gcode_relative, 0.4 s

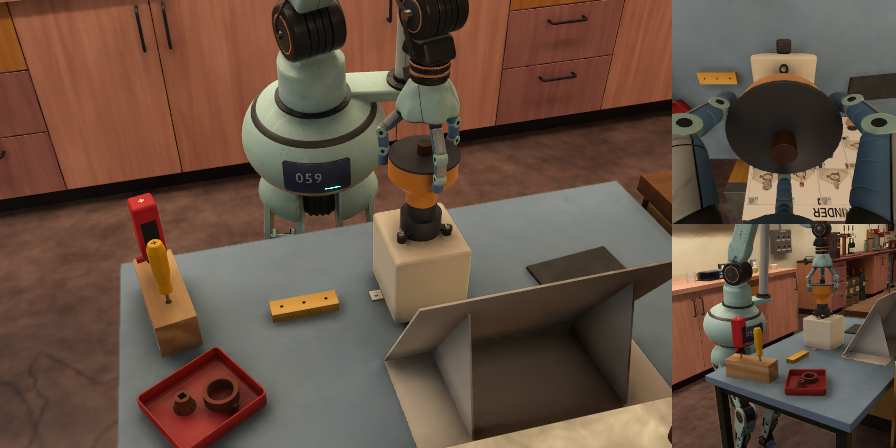R 383 175 275, 0 0 -100, 33 94 0, 111, tips 0 -66 147, 55 31 147, -53 31 147. Base. Camera 1325 11 886, -79 2 -61, 4 100 -3

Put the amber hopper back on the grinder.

G91 G1 X0.0 Y0.0 Z0.0 A0.0 B0.0 C0.0 S124.3
M100 (thumb) 0.0 -2.3 0.1
M100 (index) 3.8 3.0 0.2
M100 (middle) -4.9 3.3 0.2
